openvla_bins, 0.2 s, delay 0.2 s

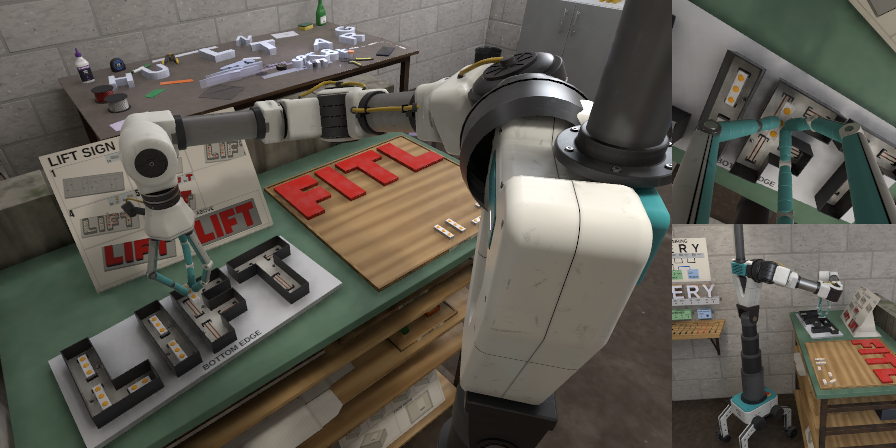R -280 122 873, 4 80 60, 75 -42 51, 4, tips 0 -12 198, 5 5 197, -5 5 197. Base. Camera 1549, -3 -80 -60

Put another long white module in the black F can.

128 128 128 128 128 128 0 128 128 128 128 128 128 128 128 128 128 128 128
